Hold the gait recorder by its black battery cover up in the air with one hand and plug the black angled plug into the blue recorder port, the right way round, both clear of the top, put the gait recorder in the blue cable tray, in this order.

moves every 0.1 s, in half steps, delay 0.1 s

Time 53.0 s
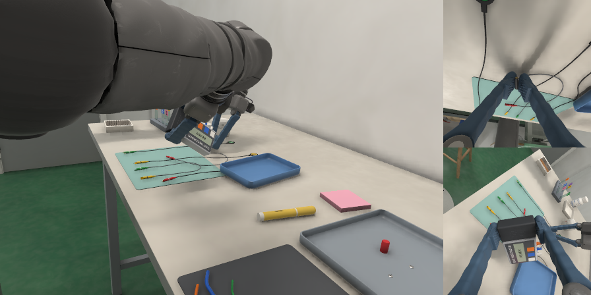C518 R480541418459558571522431569059e473500295 L498575485463589474558500418004e442493501

hold
hold
hold
L500502500
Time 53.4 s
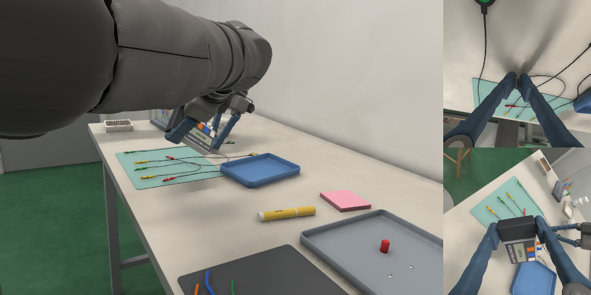C518 R480541418459558571522431569059e473500295 L498575485463589474558500418004e442493501

L500506500
L500508500
L500508500
L500508500
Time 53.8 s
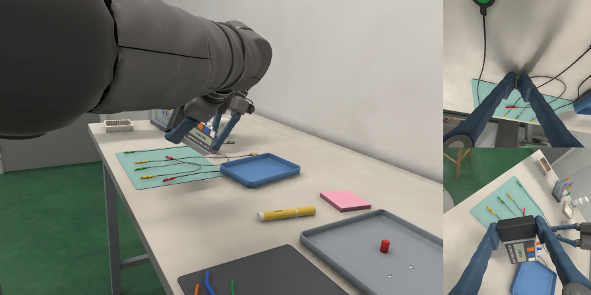C518 R480541418459558571522431569059e473500295 L498576485463589474558500418004e442494500

L500508500
L500508500
L500508498
L500508498
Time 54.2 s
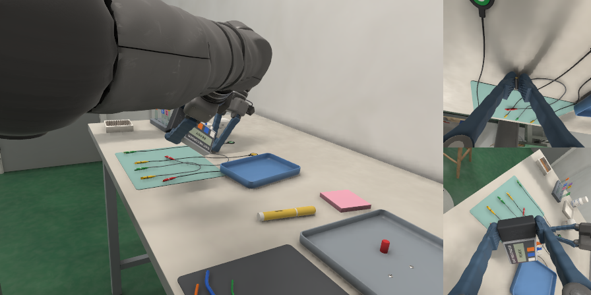C518 R480541418459558571522431569059e473500295 L498577485463589474558500418004e442494500

L498510500
L500500500
hold
hold
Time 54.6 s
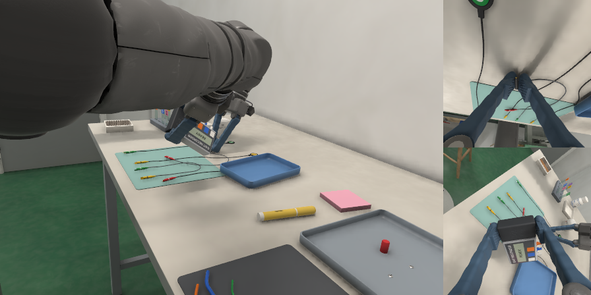C518 R480541418459558571522431569059e473500295 L498577485463589474558500418004e443495500

hold
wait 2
L500496498500484500500
L500494498500468500500
L500494500500454500500
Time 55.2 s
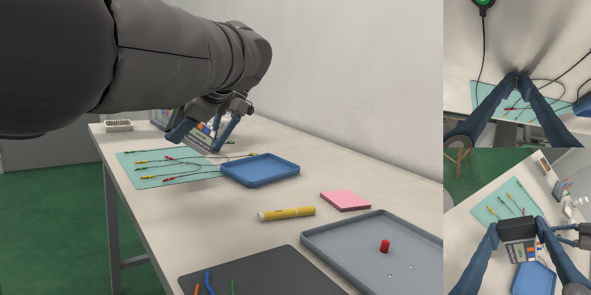C518 R480541418459558571522431569059e473500295 L498577485464589473561501421004e442494500

L500496500498450498500
L500498502498448498500
L500498502498448500500
L502498502500446500500
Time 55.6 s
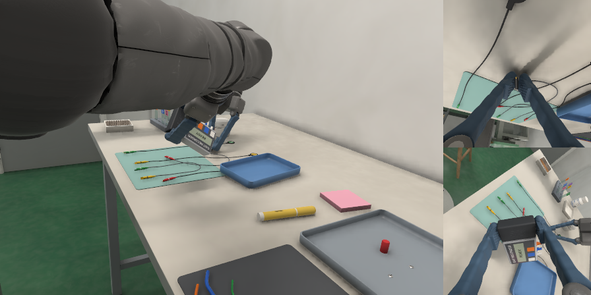C518 R480541418459558571522431569059e473500295 L498577485473589464580500440004e436496507

L502500502500446500500
L502498502500446500500
L500500502500448500500
L502498502498448498500
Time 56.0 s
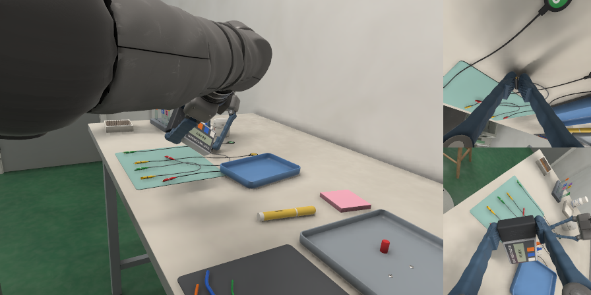C518 R480541418459558571522431569059e473500295 L498576485484589458594501465004e429498514

L500500502498448498500
L502498504498448498500
L502498504500448500500
L502498504500448500500
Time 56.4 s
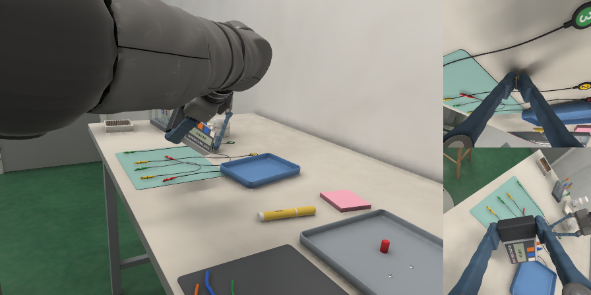C518 R480541418459558571522431569059e473500295 L498576486495589455599500490004e420500520

L502500502500446500500
L500502504498446500500
L500504504498450500510
L500504504498464500504
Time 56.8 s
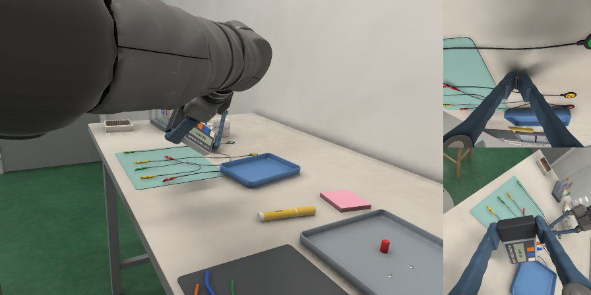C518 R480541418459558571522431569059e473500295 L499576486510589456597500522004e412502524

L500502502
hold
hold
hold
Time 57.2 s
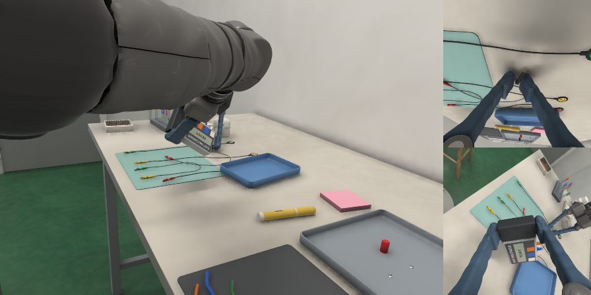C518 R480541418459558571522431569059e473500295 L499577486515589457594500534010e408503526

hold
hold
hold
hold
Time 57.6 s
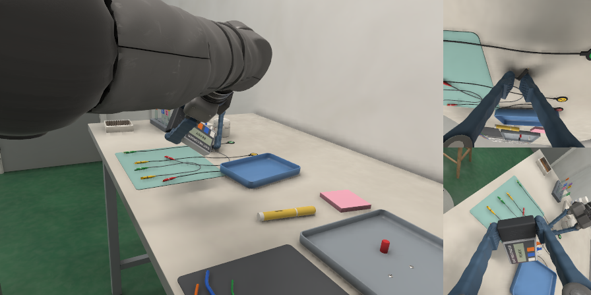C518 R480541418459558571522431569059e473500295 L499577486515589457594500534010e408503526

L500500500502500500500
L498502504512500503500
L496502506525500508500
L497502508533500511500
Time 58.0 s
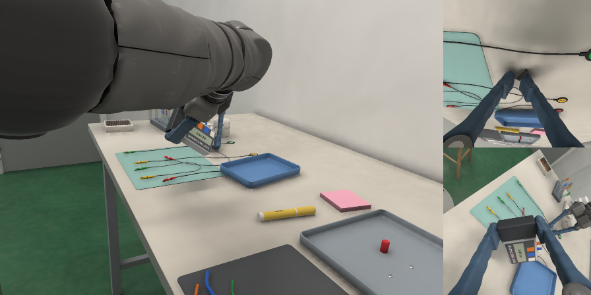C518 R480541418459558571522431569059e473500295 L499577487515590458594500534010e408503526

L497502510539500515500
L497502512539500515500
L497502512541500515500
L497502512541500515500
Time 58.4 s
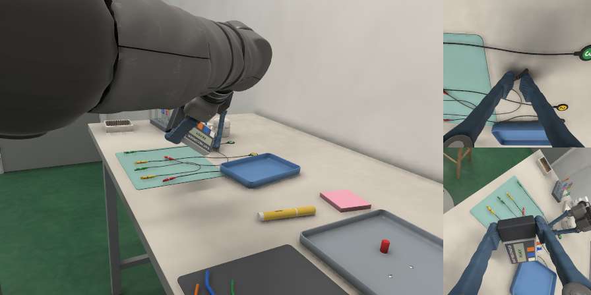C518 R480541418459558571522431569059e473500295 L498577488507597479594500534010e413499524

L497500512539500513500
L499498508529500510500
hold
hold
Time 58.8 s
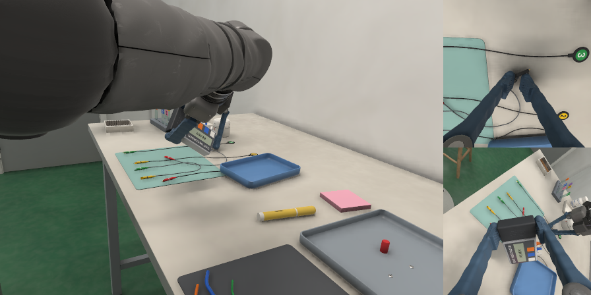C518 R480541418459558571522431569059e473500295 L498577490501600498594500534010e420496521

hold
L500498500
L500498500500500500490
hold
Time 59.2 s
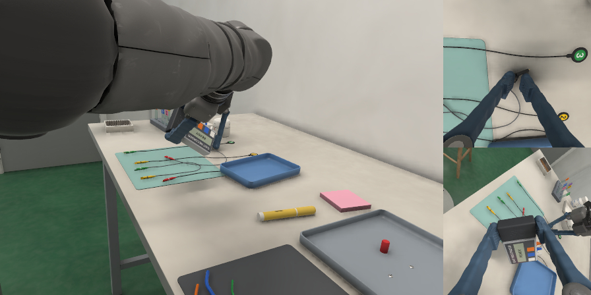C518 R480541418459558571522431569059e473500295 L498577490500600500594500534010e421496520

L500500500
hold
hold
hold
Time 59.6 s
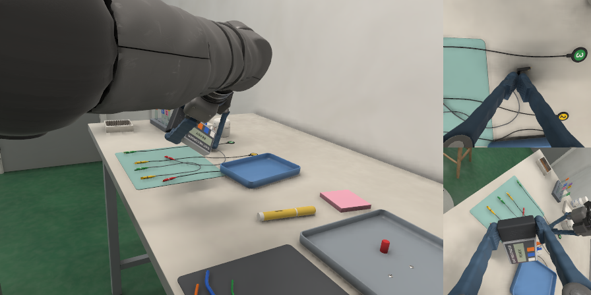C518 R480541418459558571522431569059e473500295 L498577490500600500594500534000e421495520

hold
hold
hold
hold
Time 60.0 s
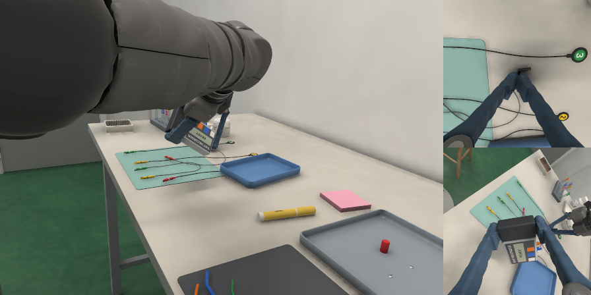C518 R480541418459558571522431569059e473500295 L498577490500600500594500534000e421495520

hold
L500504500
L500508500
L500510500
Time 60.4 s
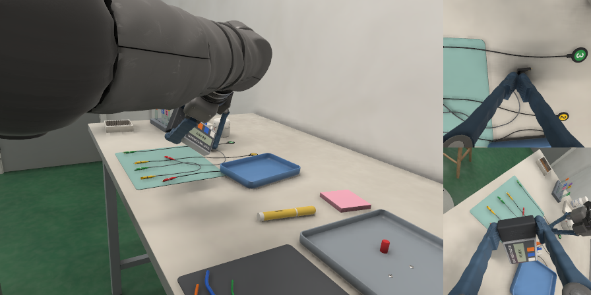C518 R480541418459558571522431569059e473500295 L498578490500600500594500534000e421496520

L500510500
hold
hold
hold
hold
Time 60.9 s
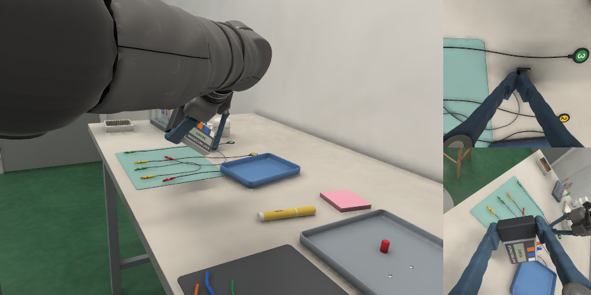C518 R480541418459558571522431569059e473500295 L498578490500600500594500534000e421496520

hold
R500508494489498489500 L500498502
R499518490476496480500 L500490502500500500528
R499524486468494471500 L500484502
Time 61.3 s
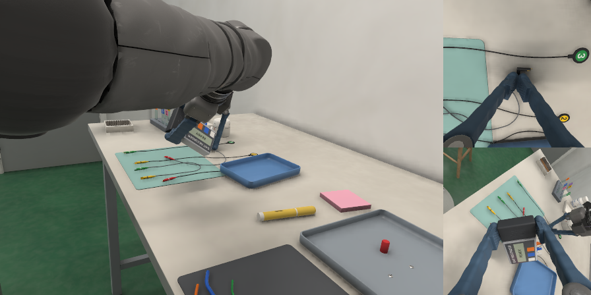C518 R480541417460559570521431570059e473499295 L498578490500600500594500534000e421496520

R497526484463494469500 L500480500
R501526482463494467500 L500480500
R501526482463494467500 L500482500502500502500
R501526482461494465500 L498484504506498504500
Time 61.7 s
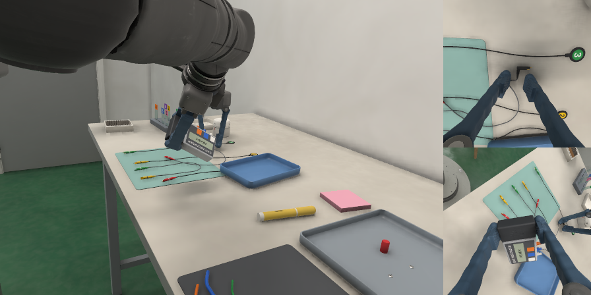C518 R479545415467574559510441580059e476490298 L498576490500600500594500534023e421495521

R501526482461494465500 L499486508512496505500
R501526482461494465500 L497486512517496507500
R502528480463494465500 L497486514519494509500
R500540476463494465500 L497486516521494510500
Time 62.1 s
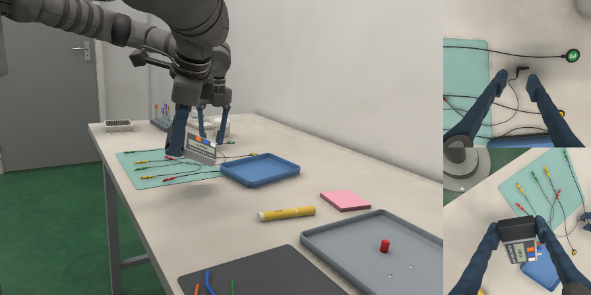C518 R479550412483591538497461592059e480480305 L497573491498600505593500535034e423493520

R498552472463494465500 L497484516521494510500
R498570470465492465500 L497484516523494510500
R497580468467492465500 L497486518523494510500
R498582470469494466500 L497486516523494510500
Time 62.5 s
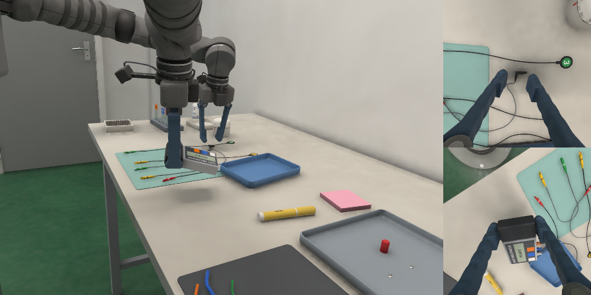C518 R479558408500598519488481597059e482473315 L497571494493598516592501539034e427490517

R498578474476496472500 L497484516523494508500
R497568482482496481500 L495486516523494508500
R497556490 L497486516521494508500
R498536496 L499490512517496507500
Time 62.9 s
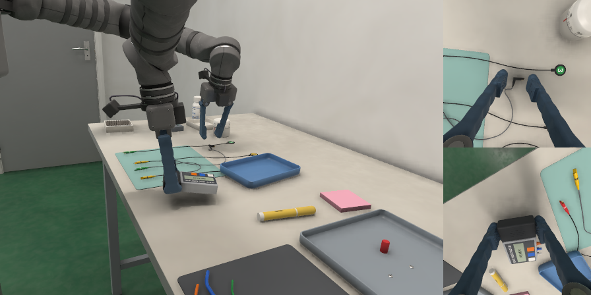C518 R479570404515599504483498599059e483473326 L496569497487595527591500542034e432487514

R500518498500500498500
hold
hold
hold
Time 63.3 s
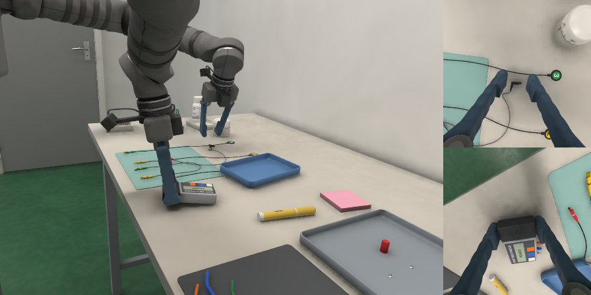C518 R478575404517599503483500598059e483475328 L496568498484593534590500543034e434485512

R500502500
R500506500
R500508500
R498510500
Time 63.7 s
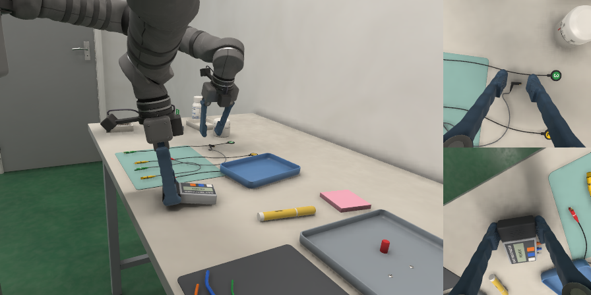C518 R478575404517598503483500598059e483475328 L496567498484593534590500543034e434485512

R498512500
R498512500
hold
R500508500498500502521
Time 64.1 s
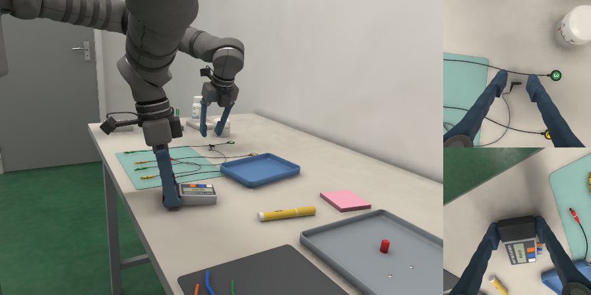C518 R478576404518598504483500599059e483476328 L496567498484593534590500543034e434485512

hold
hold
hold
hold
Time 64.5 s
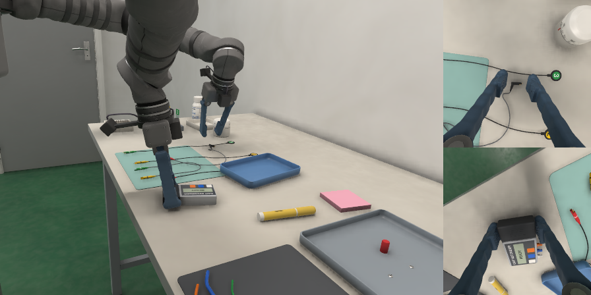C518 R478577404518598503483500599061e483476328 L496567498484593534590500543034e434485512

hold
hold
hold
R500496500
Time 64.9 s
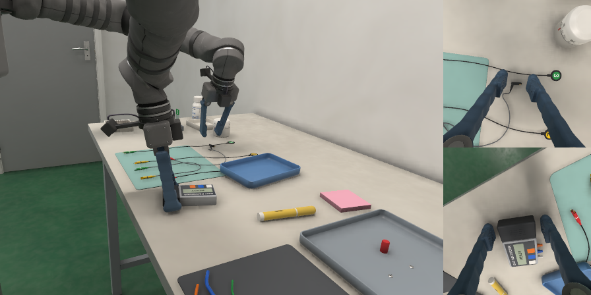C518 R478577404517598503483500599080e483477328 L496568498484593534590500543034e434485512

R498480500
R498460500
R500432500
R500410496500500500505
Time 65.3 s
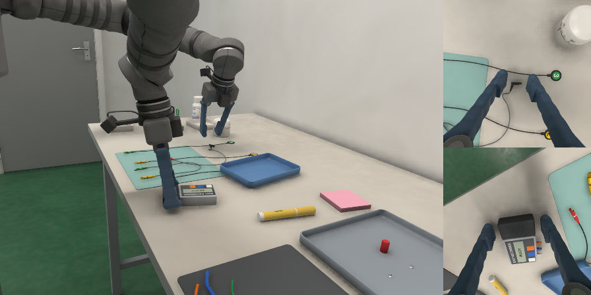C518 R478575404517598503483500599080e483475328 L496568498484593534590500543034e434485512

R501394484
R503394462500500502500
R504410429498500506500
R506430399499500508500 L500502500
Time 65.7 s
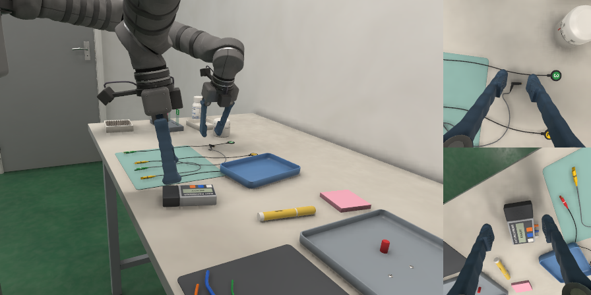C518 R478560402518598503483500599085e482464323 L496568498484593534590500543034e434485512

R506446377497500508500 L502512500500504500500
R507456367497500508500 L504524500500510500500
R507462363497500510500 L506534502500512500500
R507464361497500510500 L506536502500512500500
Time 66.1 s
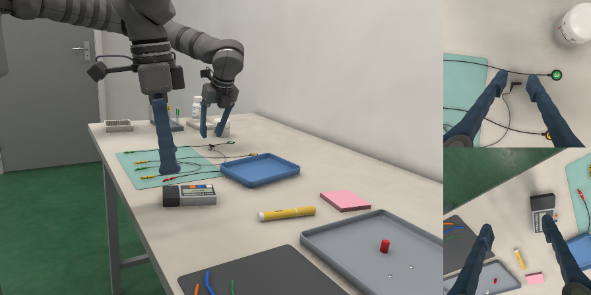C518 R480549384514599503483500599085e478457304 L496569498485593534591500542034e434486511

R507464361497500510500 L504534502
R507464361497500508500 L502528500
R507464361497500508500 L500520500
R507464359497500510500
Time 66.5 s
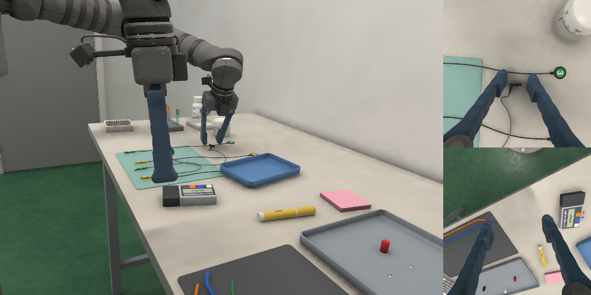C518 R481544362509600502483500598085e467453281 L497575498486593535593500537034e435489511

R507464359497500510500
R507464361497500510500
R507464361497500508500
R507466367497500508500
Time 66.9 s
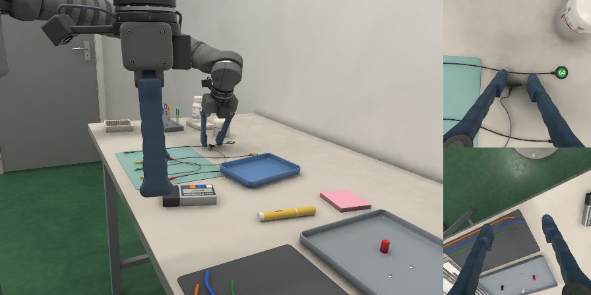C518 R482538343505600501482499598085e451454262 L497576498486593535593500537034e435490510

R506474403
R503486444
hold
hold
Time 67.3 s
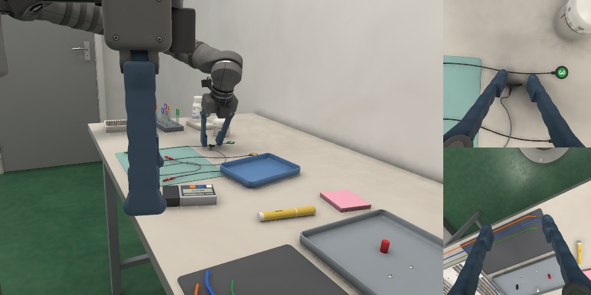C518 R483533323501600501482499598085e439457252 L497576498486593535593500537034e435490511

hold
hold
hold
hold
hold
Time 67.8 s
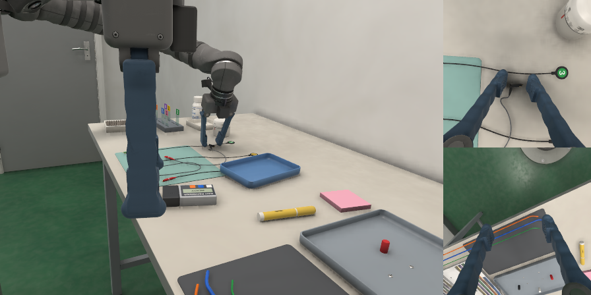C518 R483533322500600500482500598085e439457252 L497576498486593535593500537034e435490510

L500502500
L500506500
L500508500
L500508500
L500506500
L500506500
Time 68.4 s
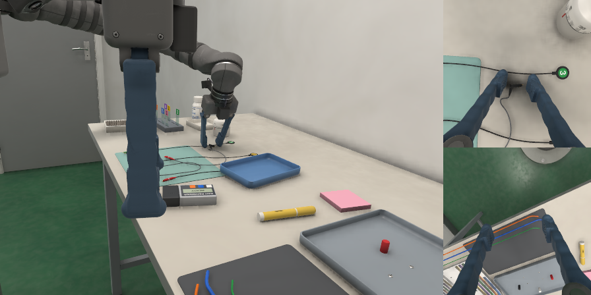C518 R483533322501600500482500598085e439457252 L497577498486593535593500537034e435490510

L500506500
L500508500
L500500500
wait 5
L500502500500494500500
L500504500500486500500
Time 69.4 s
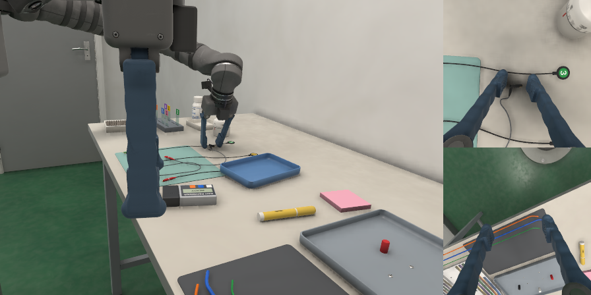C518 R483533322501600500482500598085e439457252 L497577498486593535593500537034e435491510

L500508498500480500500
L500508498500478500500
L500510498500484500485
hold
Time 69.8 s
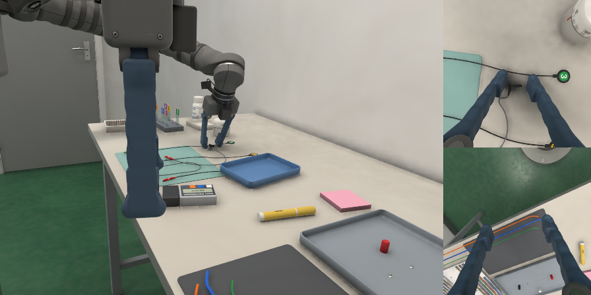C518 R483533322501600500482500598085e439457252 L497577498483593533589500545034e436491509

hold
hold
hold
hold
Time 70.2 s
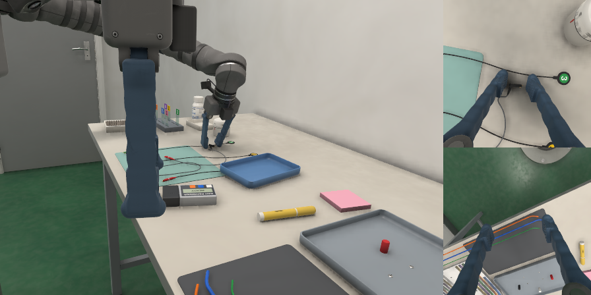C518 R483533322501600500482500598085e439457252 L497577498482593533588500548025e436491509

L498508500500500502497
hold
hold
hold
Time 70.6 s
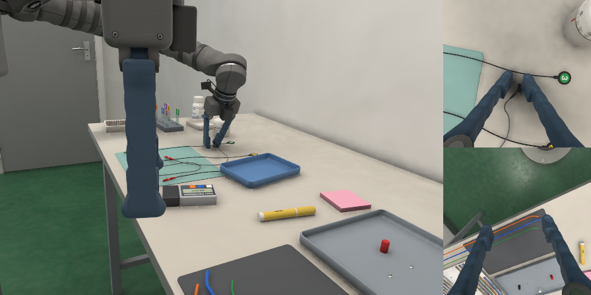C518 R483533322501600500482500598085e439457252 L497577498482593533588500548016e436491508

hold
hold
hold
hold
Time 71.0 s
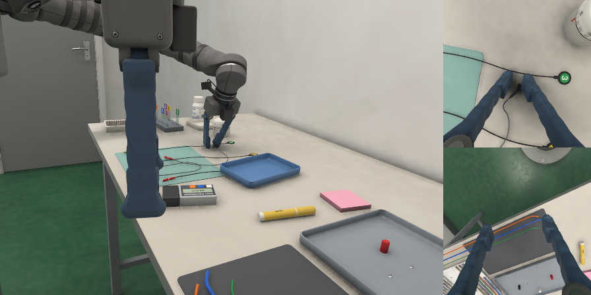C518 R483533322501600500482500598085e439457252 L497577498482593533588500548016e436491508

hold
hold
hold
hold
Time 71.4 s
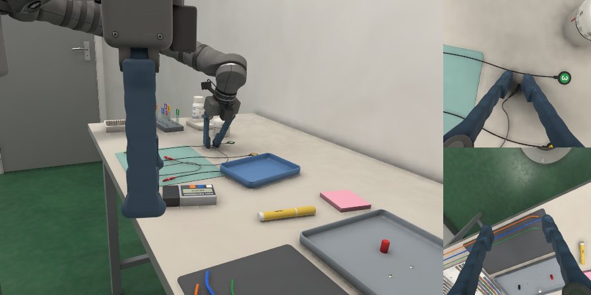C518 R483533322501600500482500598085e439457252 L497577498482593533588500548016e436491508

hold
hold
hold
hold
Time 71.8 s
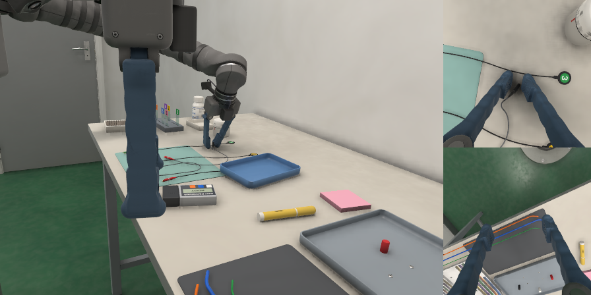C518 R483533322501600500482500598085e439457252 L497577498482593533588500548016e436492508

hold
hold
hold
hold
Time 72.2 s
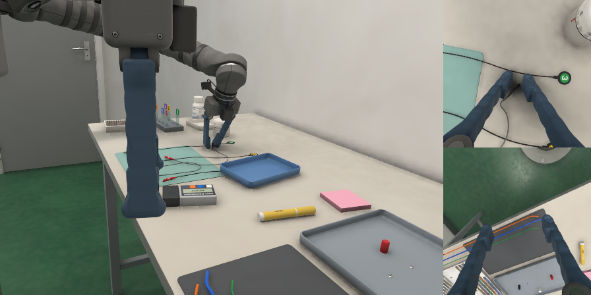C518 R483533322501600500482500598085e439457252 L497577498482593533588500548016e436492508

hold
hold
hold
hold
